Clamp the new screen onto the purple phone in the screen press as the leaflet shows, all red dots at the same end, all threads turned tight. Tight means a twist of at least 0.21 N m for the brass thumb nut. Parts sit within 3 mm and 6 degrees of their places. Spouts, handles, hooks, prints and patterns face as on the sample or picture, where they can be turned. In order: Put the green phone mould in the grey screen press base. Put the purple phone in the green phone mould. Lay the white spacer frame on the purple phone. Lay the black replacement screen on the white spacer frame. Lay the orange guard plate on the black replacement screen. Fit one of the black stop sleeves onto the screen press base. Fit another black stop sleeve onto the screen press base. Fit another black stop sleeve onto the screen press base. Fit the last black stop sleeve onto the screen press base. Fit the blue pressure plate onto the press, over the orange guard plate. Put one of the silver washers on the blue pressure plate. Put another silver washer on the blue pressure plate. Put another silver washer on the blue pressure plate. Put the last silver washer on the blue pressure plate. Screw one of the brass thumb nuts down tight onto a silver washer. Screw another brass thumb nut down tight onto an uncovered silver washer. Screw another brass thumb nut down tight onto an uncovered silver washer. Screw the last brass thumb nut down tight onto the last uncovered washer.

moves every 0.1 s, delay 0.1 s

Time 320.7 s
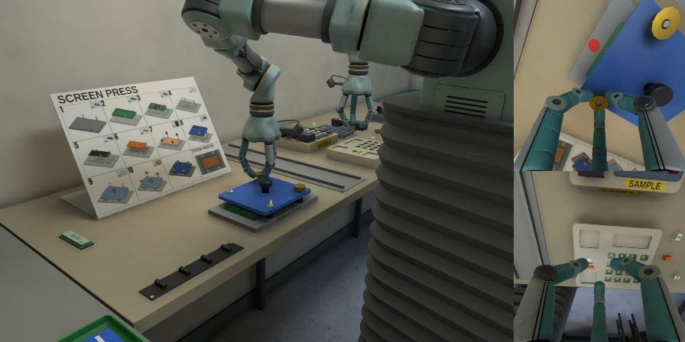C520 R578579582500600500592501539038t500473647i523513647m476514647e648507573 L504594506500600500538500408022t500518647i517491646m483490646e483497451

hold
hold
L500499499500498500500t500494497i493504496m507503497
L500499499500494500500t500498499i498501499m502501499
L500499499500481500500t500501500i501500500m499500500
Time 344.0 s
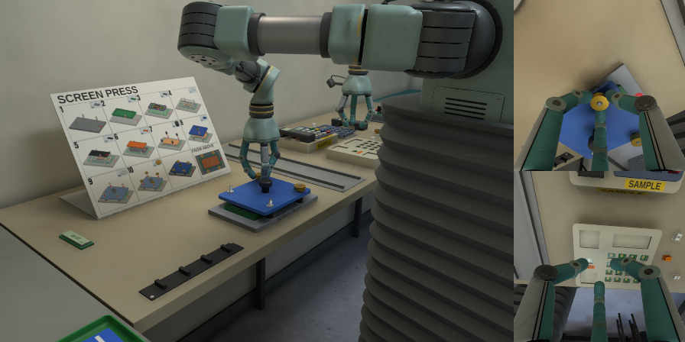C520 R578579582500600500592500539038t500473647i523513647m476514647e648507573 L504595506500600499578501562021t500518646i514489646m483493647e481508446

hold
Li487515491m521505490
hold
L501498498500502500500
L501498498500508500500i487516491
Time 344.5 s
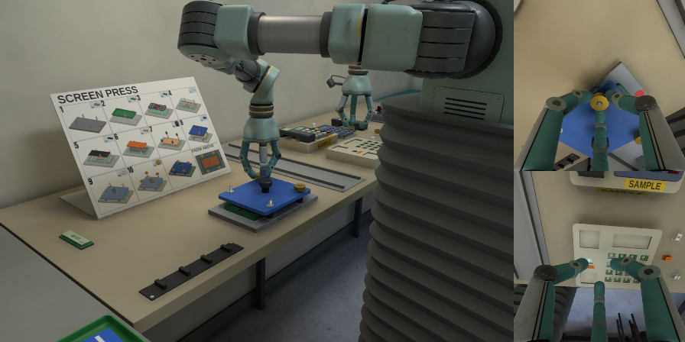C520 R578579582500600500592500539038t500473647i523513647m476514647e648507573 L504595506500600499581501559021t500518646i515489646m483492647e481508446

L501498498500516500500
L501498498500526500500t499486493i488517490m521504490
L501498498500533500500
L501498499500538500500
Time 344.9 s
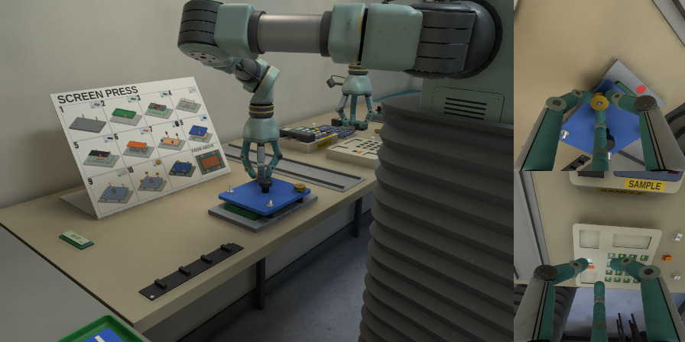C520 R578579582500600500592500539038t500473647i523513647m476514647e648507573 L504595506500600499590501544021t500519646i515489646m483492647e481507446

L501498499500540500500
L501498498500541500500
L501498498500541500500t499485493i489519490m521504490
L501498498500541500500
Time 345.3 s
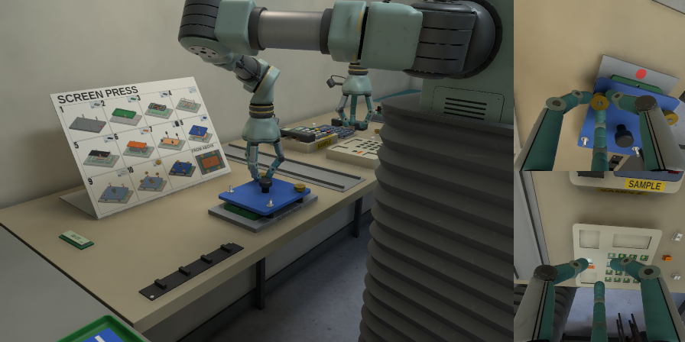C520 R578579582500600500592501539038t500473647i523513647m476514647e648507573 L504595506499600499600501499021t500519646i514488646m483492647e481504447

L501498498500541499500t499485493i490521490m521503490
L500498498500541500500t499485493i488516491e503492507
L500498499500541500500t499486493i485515490m521501490
L501498500500537500500
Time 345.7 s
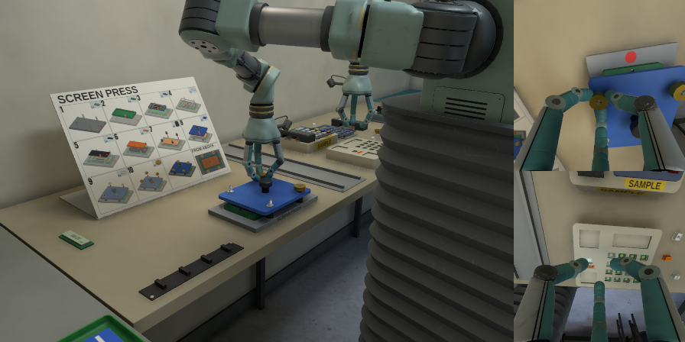C520 R578579582500600500592500539038t500473647i523513647m476514647e648507573 L504595506499600499591500457020t500517646i517490647m484496646e482502448

L501498500500532500500i486519489m522497491
L500498500500522500500
L500498500500513500500t499487494i488523489m523494491
hold
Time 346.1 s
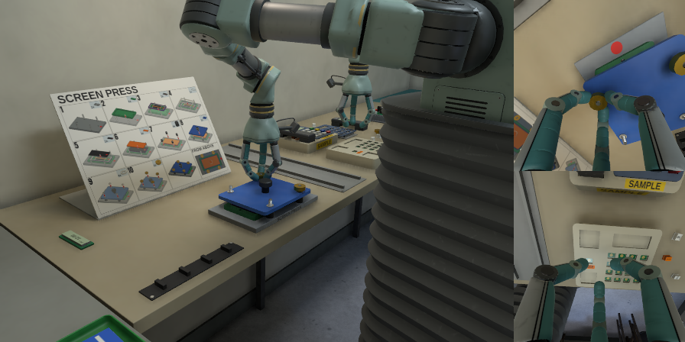C520 R578579582500600500592500539038t500473647i523513647m476514647e648507573 L504595506499600499576500435020t500517646i515487647m483498646e482501449

L500498500500503500500
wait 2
Lt499489495i489518491m519497493
Lt500496498i496506497m506500498
Lt500501500i501500500m500499500
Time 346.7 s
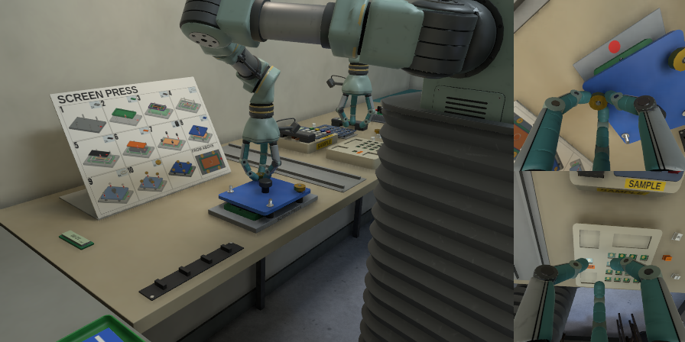C520 R578579582500600500592500539038t500473647i523513647m476514647e648507573 L504595506500600499575500433021t500517646i515487647m483498646e482501449

Lt500502500i502499500m499498500
Lt500503500i504499500m498496500
Lt500503500i504499500m497496500
Lt500506500i505499500m494492500
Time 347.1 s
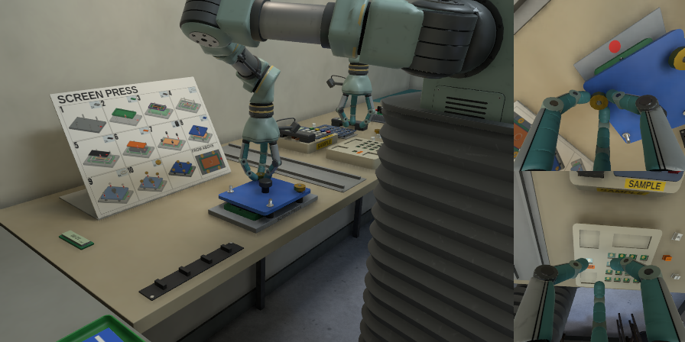C520 R578579582500600500592500539038t500473647i523513647m476514647e648507573 L504595506499600499574500433027t500521646i517485646m480497646e482500449

Li504501500m496492500
Lt500503500i503501500m499493500
Li502501500m501496501
L501498499i501501500
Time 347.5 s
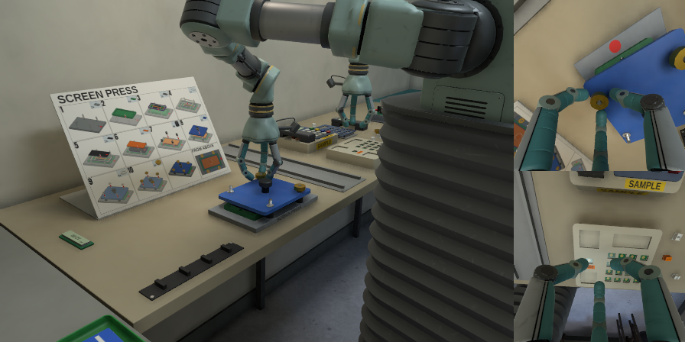C520 R578579582500600500592500539038t500473647i523513647m476514647e648507573 L504595506499600499574500433036t500526646i522486647m477488646e482500449

L501488499
L501475498
L496460492500499500500
L489451483500497500500
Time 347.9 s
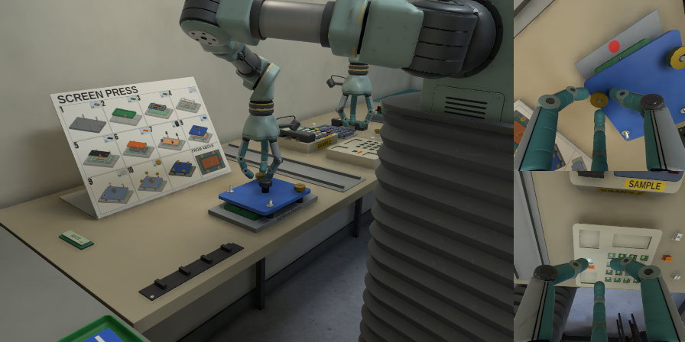C520 R578579582500600500592500539038t500473647i523513647m476514647e648507573 L504592506500600499574500433037t500526646i523487647m477487647e482499449

L478458468500495500500
L470473456500493500500
L468487454500493500500
L472495461500493500500e492508456
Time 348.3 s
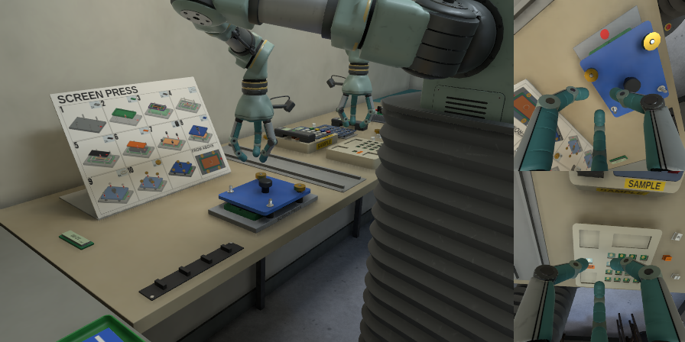C520 R578579582500600500592501539038t500473647i523513647m476514647e648507573 L499580499499600500577500436037t500526646i523487647m477487647e480491437

L482498475e495510472
hold
L498498495
hold
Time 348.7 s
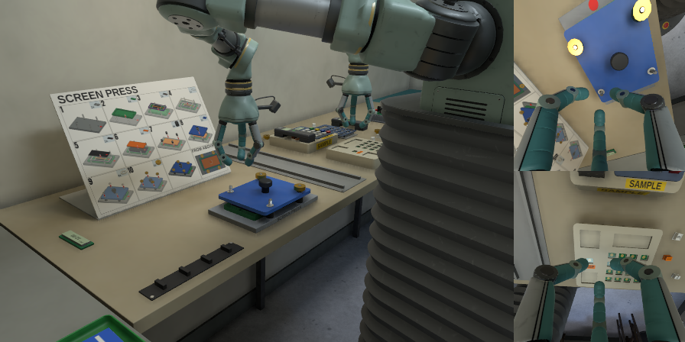C520 R578579582500600500592500539038t500473647i523513647m476514647e648508573 L491579489500600500580500441037t500526646i523487647m477487647e478493425

hold
hold
hold
B500499504
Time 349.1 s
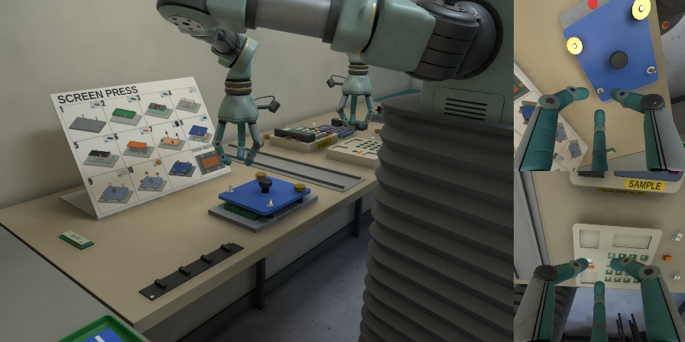C520 R578579582500600500592500539038t500473647i523513647m476514647e648508573 L491579489500600499581500441037t500526646i523487647m477487647e478493425

B500496512
B500493521
B500490530
B501488539
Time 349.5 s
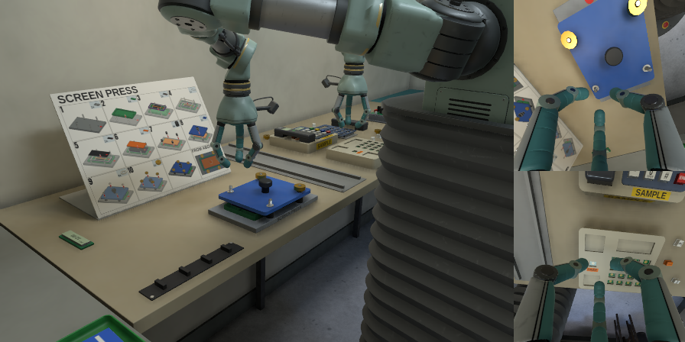C520 R572579581500600500590500544038t500473647i523513647m476514647e643508576 L490579483500600499584500445037t500526646i523487647m477487647e481493419

B501485548
B501483556
B501481563
B502479569
